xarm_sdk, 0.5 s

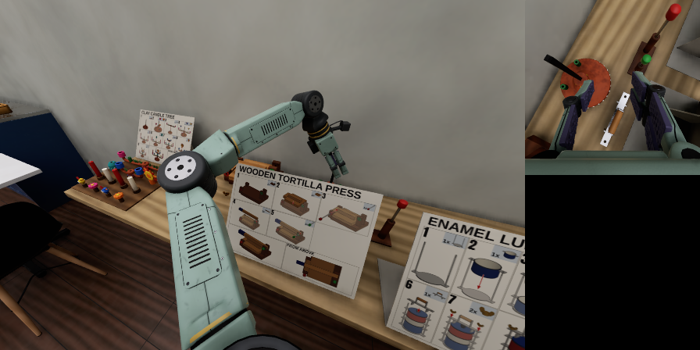R 756 -256 235, 2 -55 -84, -100 -4 0, 54. Base. Camera 244 0 563, 81 0 -58, 0 -100 0
arm.set_servo_cartesian([756.2, -256.2, 234.6, 179.8, -33.4, -87.6])
arm.set_gripper_position(381)
base.move(0.0, 0.0, 0.0)

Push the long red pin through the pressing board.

arm.set_servo_cartesian([756.4, -256.4, 234.3, 179.8, -33.3, -87.7])
base.move(-19.3, -67.9, 2.2)
